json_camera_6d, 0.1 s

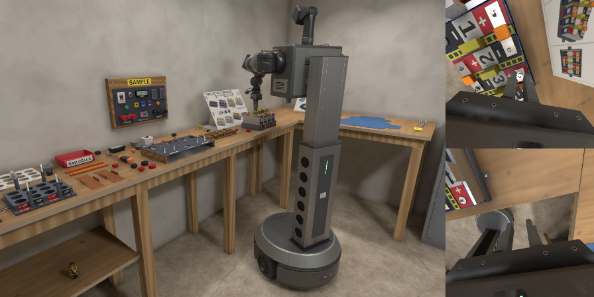R 517 -369 2111, 0 95 30, 64 -23 73, 27. L 256 -309 2094, 1 95 30, -28 -29 92, 14. Base. Camera 1321, 0 -95 -30
{"right": {"position": [0.517, -0.369, 2.111], "rotation": [-0.767, -0.190, 0.613, 0.641, -0.233, 0.731], "gripper": 0.027}, "left": {"position": [0.256, -0.309, 2.094], "rotation": [-0.960, 0.090, -0.264, -0.279, -0.289, 0.916], "gripper": 0.014}, "base": [0.000, 0.000, 0.000]}

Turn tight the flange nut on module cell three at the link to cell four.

{"right": {"position": [0.517, -0.369, 2.111], "rotation": [-0.767, -0.190, 0.612, 0.641, -0.233, 0.731], "gripper": 0.027}, "left": {"position": [0.256, -0.304, 2.096], "rotation": [-0.640, 0.236, -0.731, -0.768, -0.190, 0.612], "gripper": 0.014}, "base": [0.000, 0.000, 0.000]}
